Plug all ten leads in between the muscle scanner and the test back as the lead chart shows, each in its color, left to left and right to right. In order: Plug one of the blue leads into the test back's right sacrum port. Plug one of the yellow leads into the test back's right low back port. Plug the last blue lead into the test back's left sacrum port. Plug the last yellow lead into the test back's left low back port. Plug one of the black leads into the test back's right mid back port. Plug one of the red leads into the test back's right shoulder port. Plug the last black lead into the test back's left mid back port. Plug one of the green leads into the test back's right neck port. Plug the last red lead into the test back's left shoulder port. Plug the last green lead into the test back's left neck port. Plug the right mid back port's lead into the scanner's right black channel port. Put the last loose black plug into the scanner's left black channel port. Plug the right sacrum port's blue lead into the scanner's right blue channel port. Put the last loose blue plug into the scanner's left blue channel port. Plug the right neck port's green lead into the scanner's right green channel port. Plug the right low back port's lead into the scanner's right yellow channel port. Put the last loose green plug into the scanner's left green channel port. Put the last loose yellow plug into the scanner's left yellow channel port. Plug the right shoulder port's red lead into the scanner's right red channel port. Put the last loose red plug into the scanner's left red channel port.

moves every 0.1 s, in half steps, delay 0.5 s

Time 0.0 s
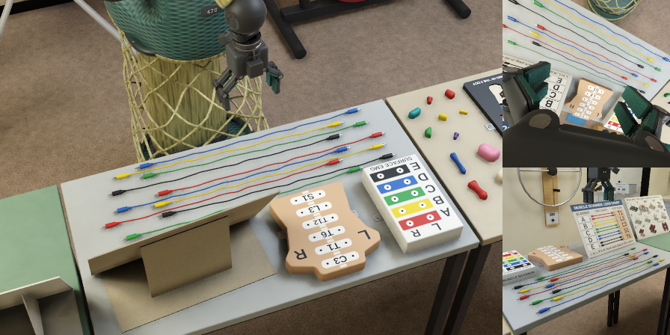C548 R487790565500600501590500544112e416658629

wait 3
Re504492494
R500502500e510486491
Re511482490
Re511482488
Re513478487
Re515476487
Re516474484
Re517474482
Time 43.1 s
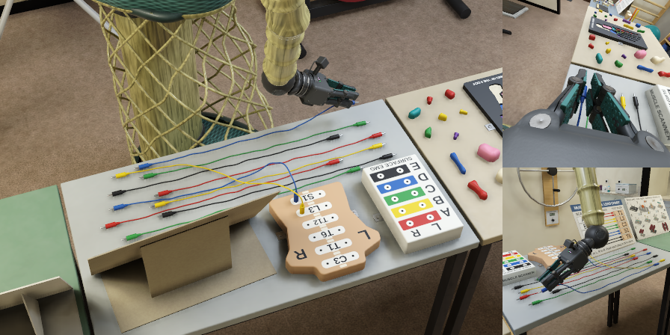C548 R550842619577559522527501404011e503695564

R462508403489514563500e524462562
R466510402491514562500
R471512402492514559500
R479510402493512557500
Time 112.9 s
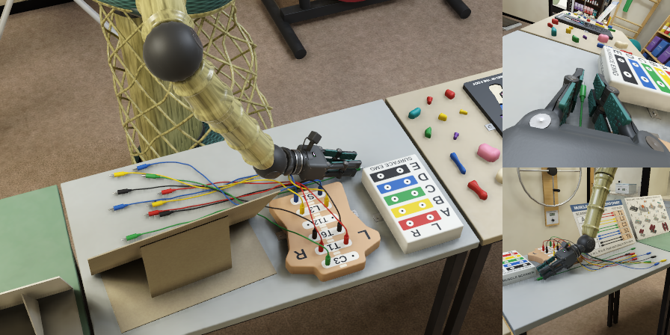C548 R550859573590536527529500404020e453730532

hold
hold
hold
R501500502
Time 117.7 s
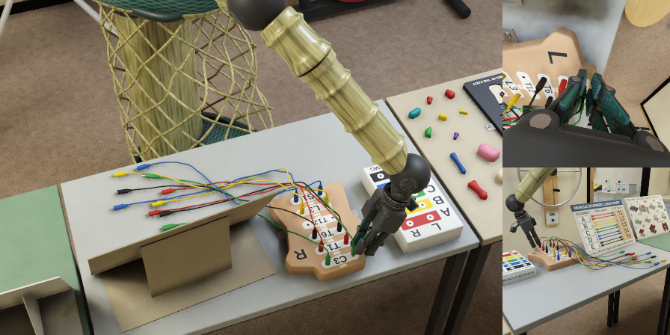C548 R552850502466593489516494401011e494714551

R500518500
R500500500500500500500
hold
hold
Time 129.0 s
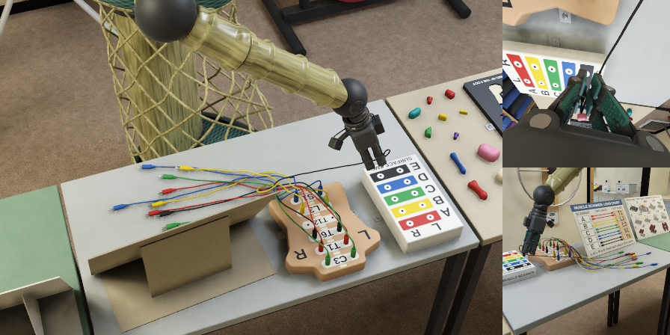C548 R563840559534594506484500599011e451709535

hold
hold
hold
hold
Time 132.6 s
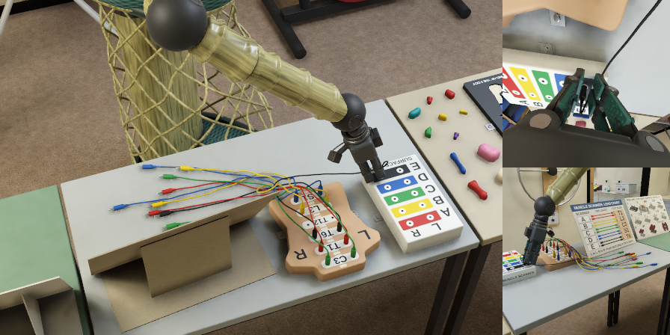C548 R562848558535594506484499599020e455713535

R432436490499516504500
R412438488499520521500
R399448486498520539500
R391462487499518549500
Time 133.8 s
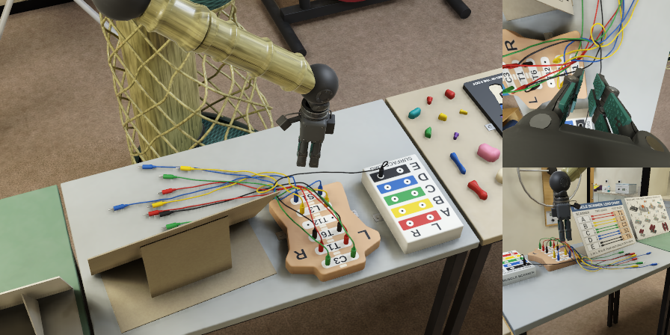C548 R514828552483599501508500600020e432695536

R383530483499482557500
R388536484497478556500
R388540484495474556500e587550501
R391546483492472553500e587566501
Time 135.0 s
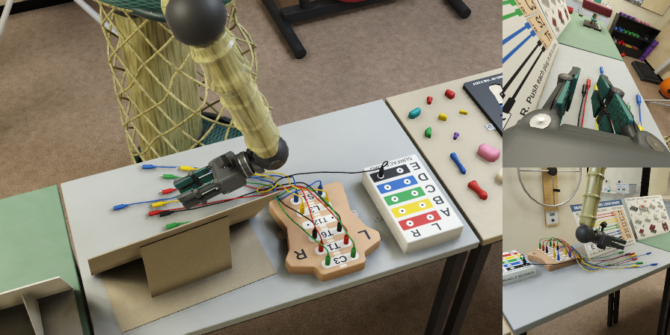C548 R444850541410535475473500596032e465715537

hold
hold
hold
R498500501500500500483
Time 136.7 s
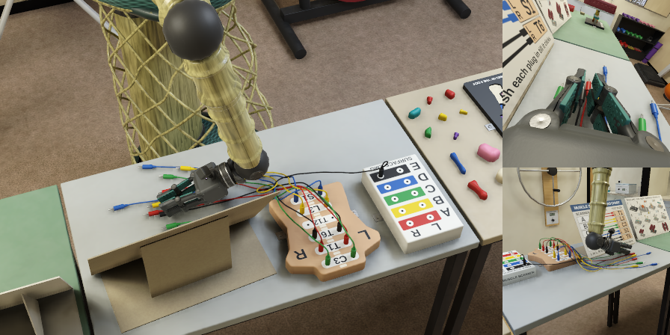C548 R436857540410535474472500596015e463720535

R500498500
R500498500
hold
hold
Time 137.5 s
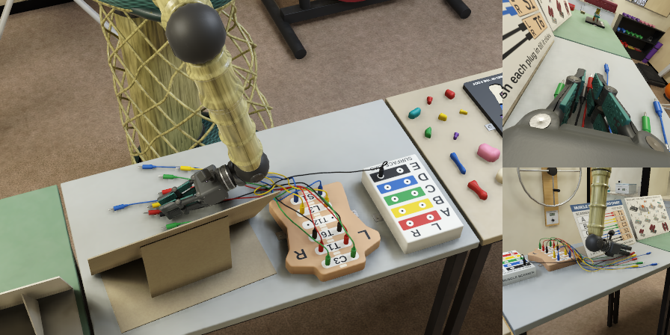C548 R436859540410535474472500596015e464721535

hold
hold
hold
hold
hold
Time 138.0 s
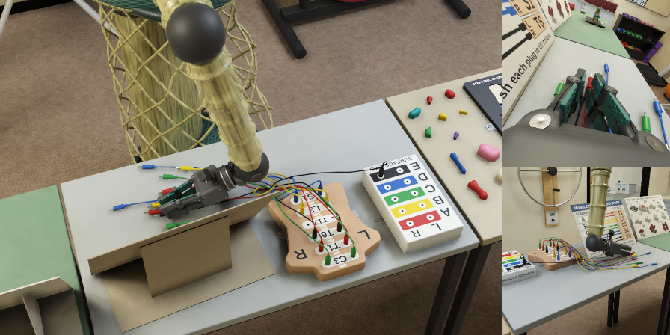C548 R436859540410535474472500596012e464722535

R505476503
R512448505499502498500
R533428510501508496500
R554420516501518491500
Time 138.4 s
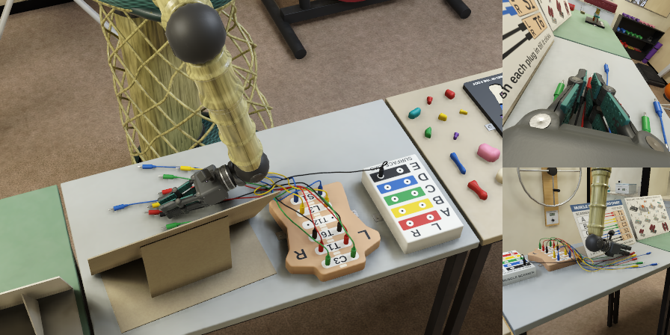C548 R436859540410535474472500596011e464722535

R573428523502534480500
R584442527503550472500
R591456527502556468500
R593466529500556466500
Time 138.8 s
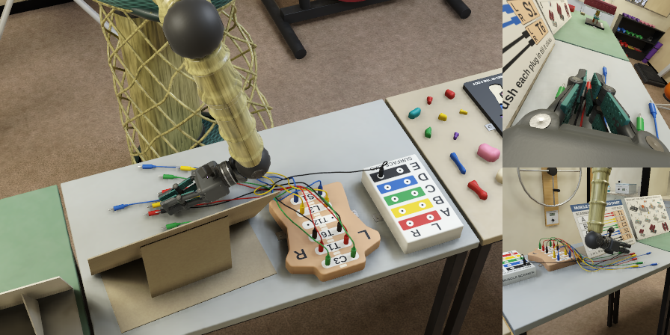C548 R438852541410536475473500596011e460712536

R598472531493558466500
R601476533491558467500
R600482531488558468500
R600484531484558469500
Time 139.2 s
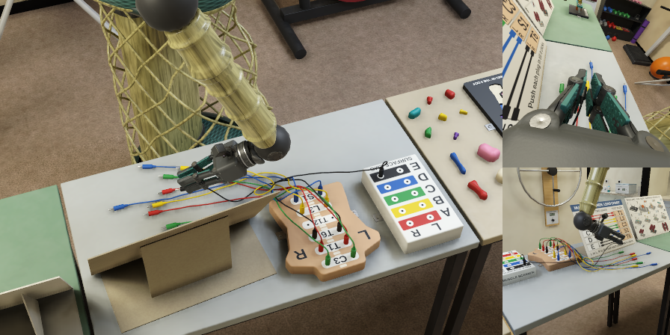C548 R454837546415552501501501600011e444700536

R600486531482556470500
R602486530478556471500e476486504
R602488530475558474500e494476508
R604488529472558478500e512470511
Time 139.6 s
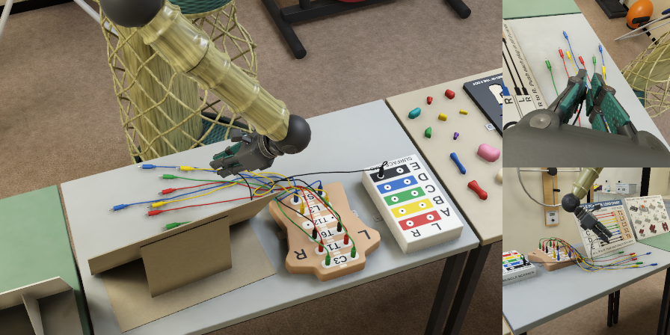C548 R476831552437572529542501591011e432699535

R603490528470558480500e537456517
R602492524469556483500e568440528
R598494523468554487500e593432539
R593492522470550491500e606432548
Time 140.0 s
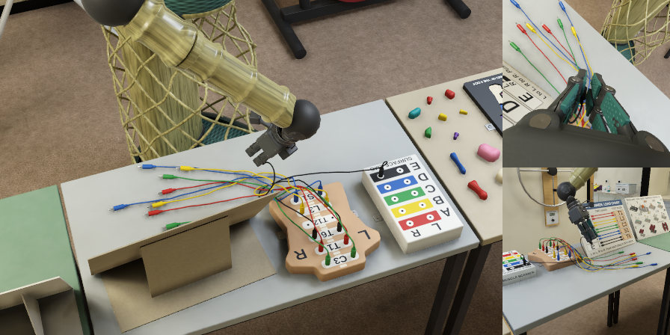C548 R497829558467587536576502565011e428695536

R590492519470548493500e606450548
R589496515470548497500e602470543
R591498515468550500500e606488541
R599498512468554504500e610504540
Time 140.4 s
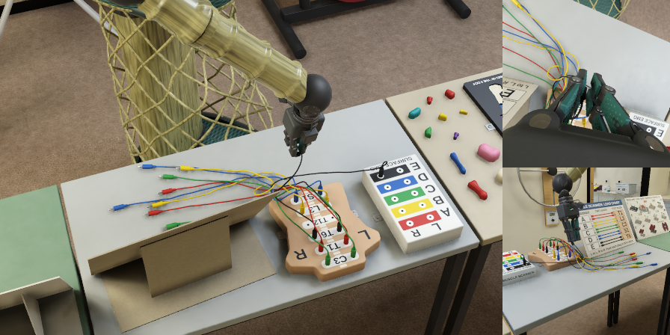C548 R519827564492597524596502528011e443684542

R603500507466556507500e615524538
R604504502466556511500e629524555
R605510500470552512500
R613518499475544512500
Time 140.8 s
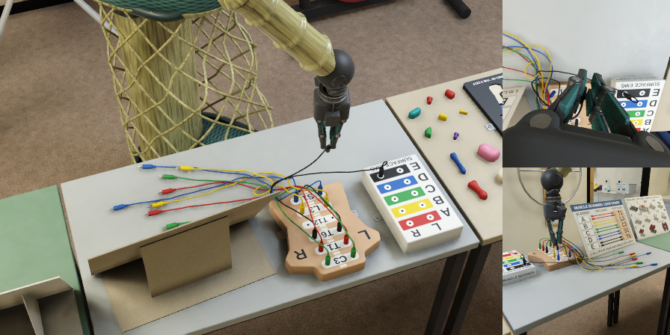C548 R539826567499600502600501491011e466676551

R609530500482532510500
R590546505491516505500
R560554504
R530550503
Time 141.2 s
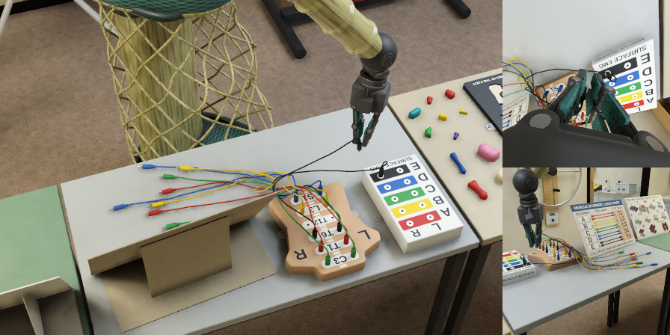C548 R561827568488597480587501451011e493681563

R511536503
R503516501
R501504502
hold
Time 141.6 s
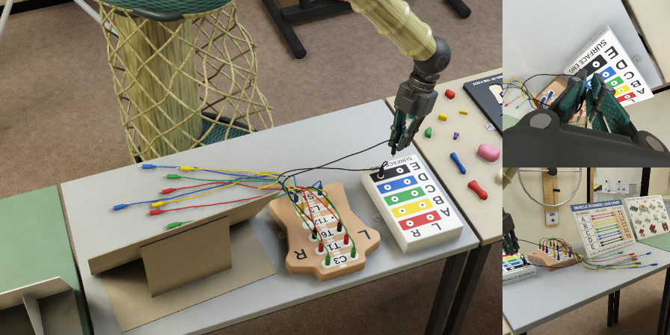C548 R583835569476594474575501434011e513695573

hold
hold
hold
R498502501
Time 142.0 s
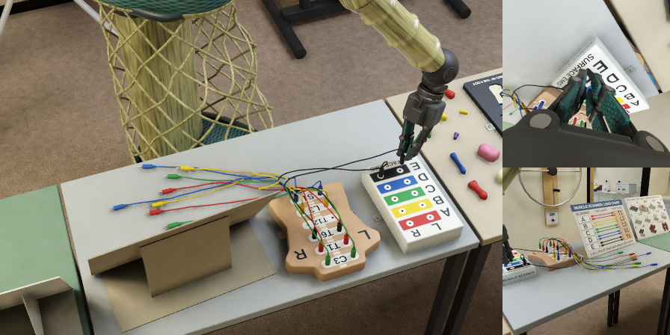C548 R585841569477594473575500434011e516699573

R497508499501500502500
R497510499501500504500
R500510500
R500510500
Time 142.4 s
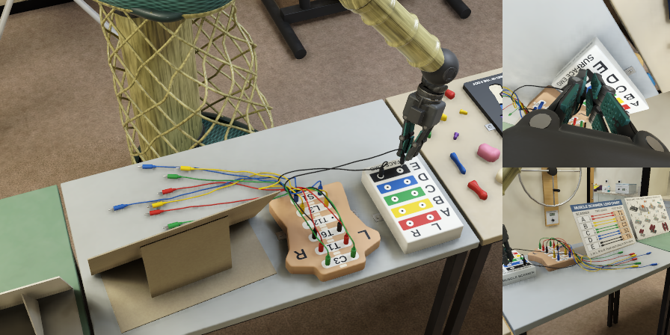C548 R585841569477594474576500435011e516699573

R500510500
R500508500
R500510500
R500510500e509504508
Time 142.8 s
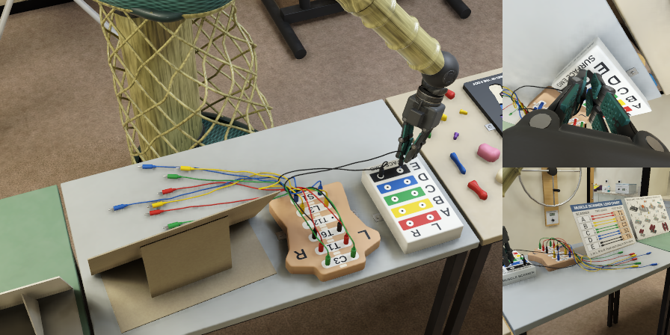C548 R585843569476594474576502434011e516701573

R498512501e509504508
R500512500e504508501
R500512500
R500514500
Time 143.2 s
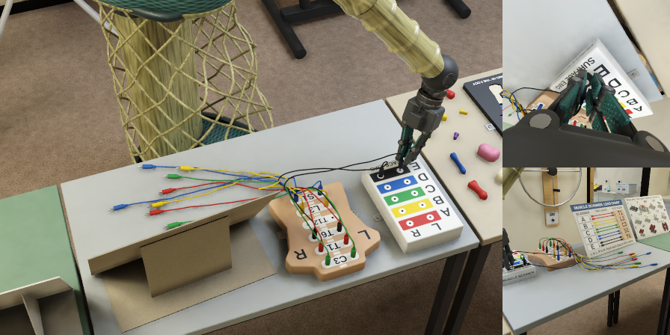C548 R585845569476593474576501434011e517703573

R498516501
R498518501
R502502499500500500500
R500496500
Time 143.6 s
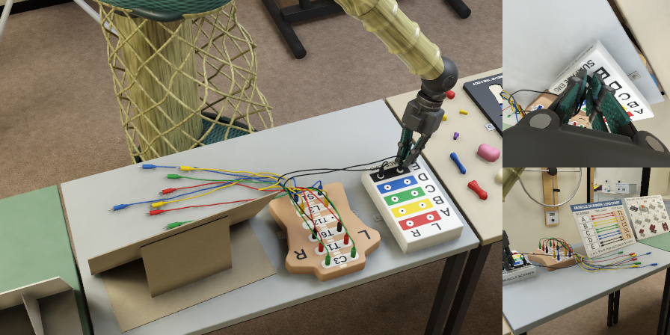C548 R585847569475593474575502434011e518703574

hold
R500496500
hold
hold
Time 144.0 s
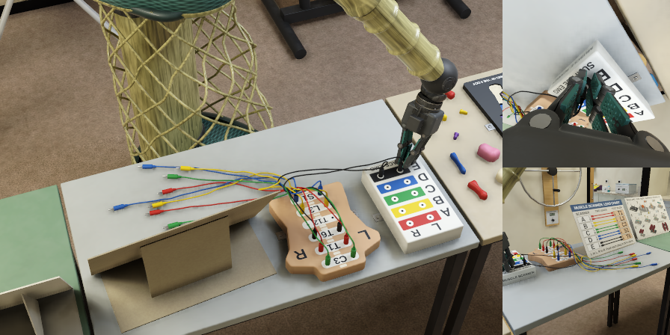C548 R585848569475593473576501434011e519704575

R500496500500500500514
R498496501500498500509
hold
R501500502500500500500
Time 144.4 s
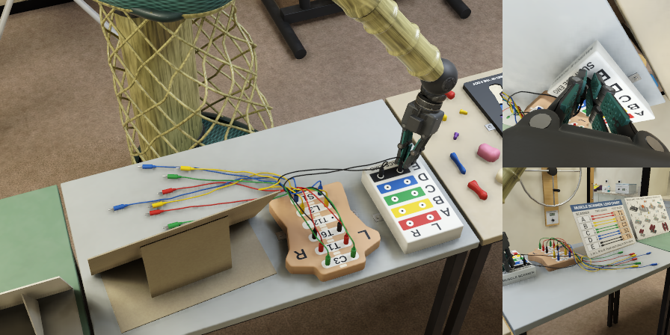C548 R585848569475593474575501434011e519704574

hold
R500486506
R496464514
R471448516
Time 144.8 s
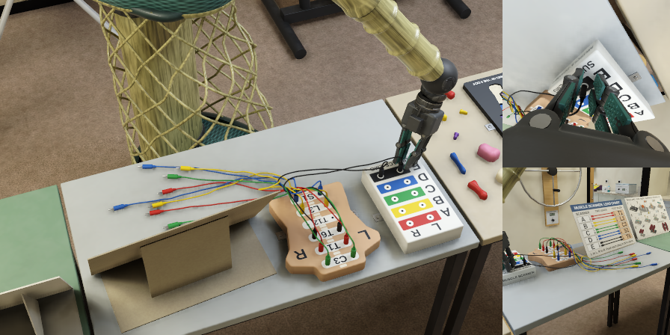C548 R585848569476593474576501435020e518704574

R434448509
R403456498505492496500
R385470489510478493500e401432448
R382484486518464490500e382448433
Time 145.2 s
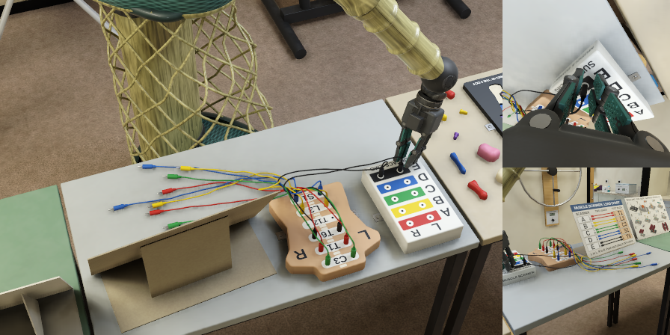C548 R585844570476593474576501435020e517701574

R391492487525452488500e363468422
R400496488530448488500e360486423
R406500488531450492500e358506426
R410500489530452495500
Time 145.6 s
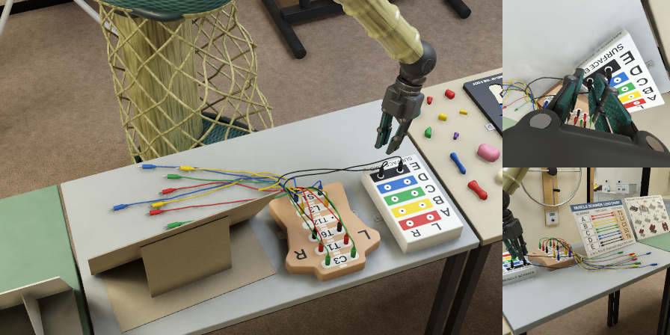C548 R566835570481595475581500441020e502686567

R412502488530452496500
R412504488529452499500
R408506488530450503500
R403506487532448507500
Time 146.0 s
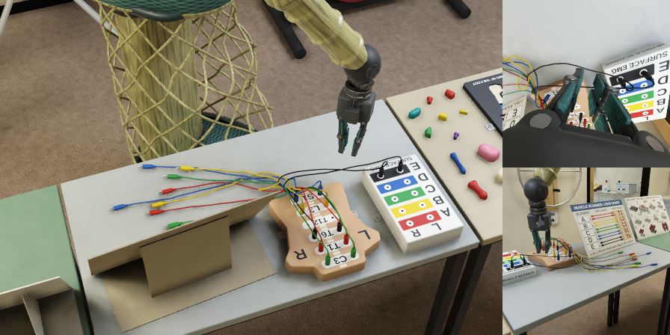C548 R543833567497600491597501475020e472682551

R401506486533448510500
R398506484532446513512
R396508485531444517500
R396510485528444521500
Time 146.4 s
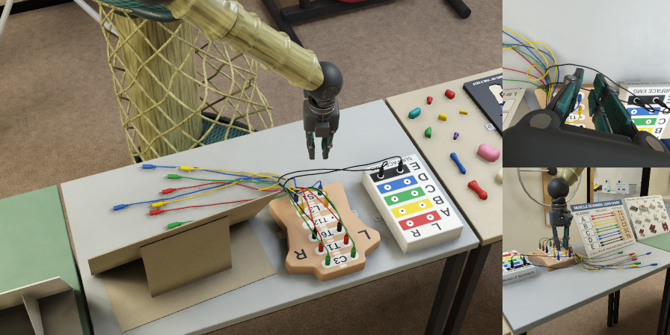C548 R523834564498599513599501513020e439694537

R396510485526444523500
R396508485524444528500
R396510483520444529500e531498498
R397510481517444532500
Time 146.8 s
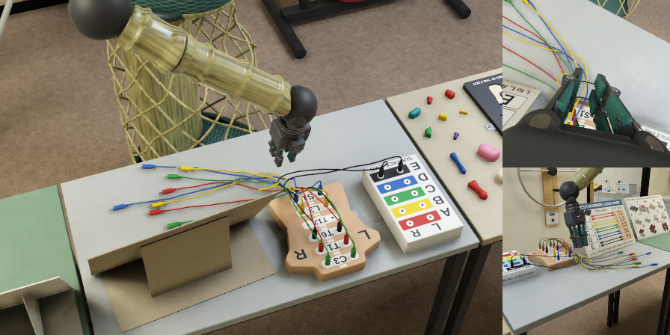C548 R501835561481593532586500552032e418707533

R397510481513444534500
R395510481511444534500
R395512481507444535500
R397514481503442537500
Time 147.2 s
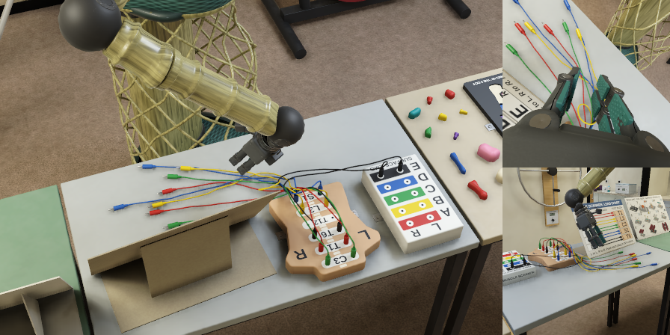C548 R477838558451580534557500582032e416710532

R401514479497442537500
R401516479495444535500
R393520480493450532500
R388526479493458525500
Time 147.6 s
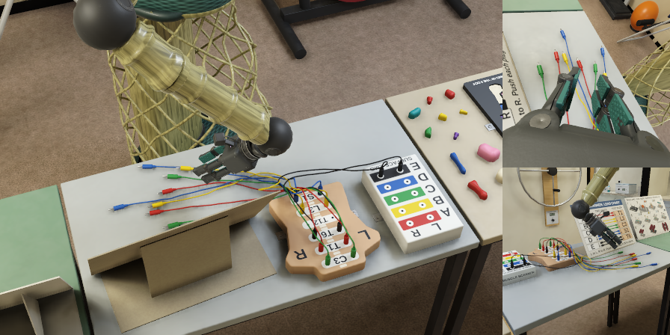C548 R454841554424563515518499598032e425709532

R398532483494474514500
R415534485496490506500e485532492
R437532489e477530493
R458528493e484524495
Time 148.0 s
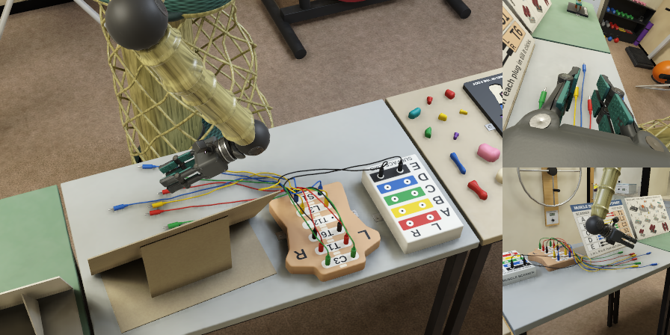C548 R431845550411542480478500598032e440711532

R480516496
R496504499
hold
hold
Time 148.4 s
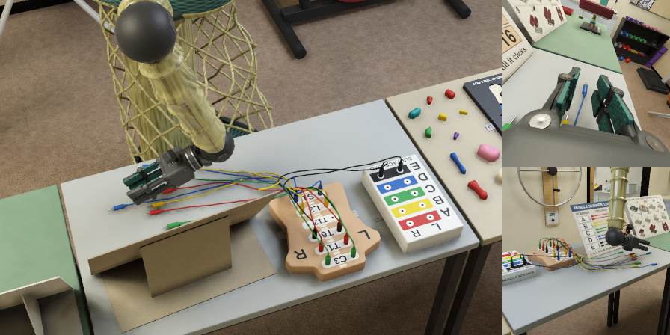C548 R412852547411535469467500594032e439718531

hold
R501498502500500500488
R497502503
R496504506500502500500
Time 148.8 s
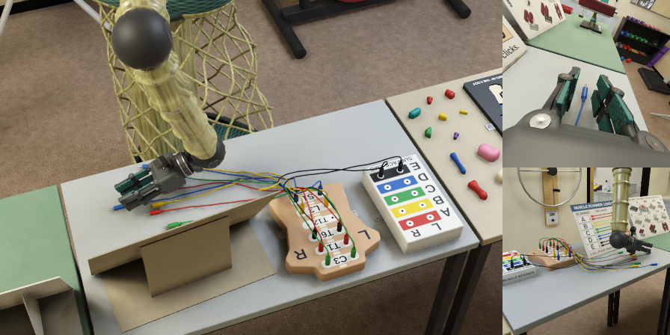C548 R410855546412535469467500594032e438720531

R493506504
R494508502
R494508500
R496506499
R496506499
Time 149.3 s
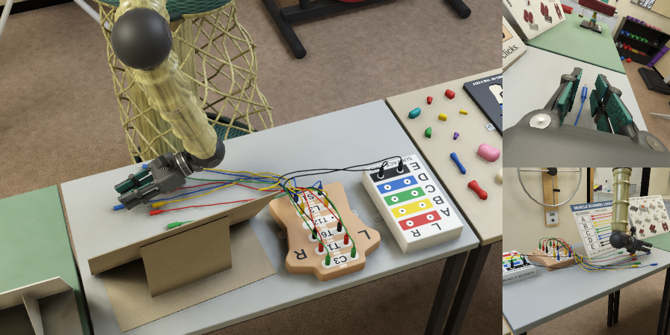C548 R409855546412535469467500594020e438721531

R494506500
R494508500
R494508502
R496506501
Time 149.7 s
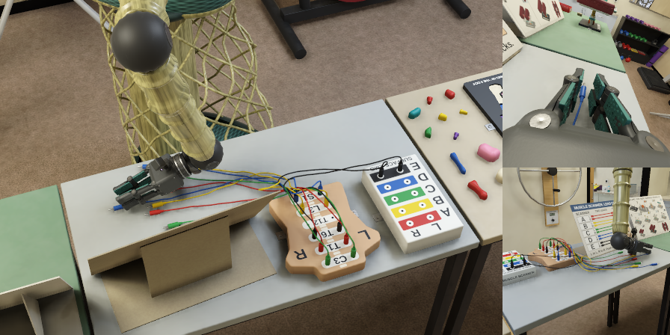C548 R408857547411535470468500595020e438722530

R496506499
R494506500
R501498502
hold
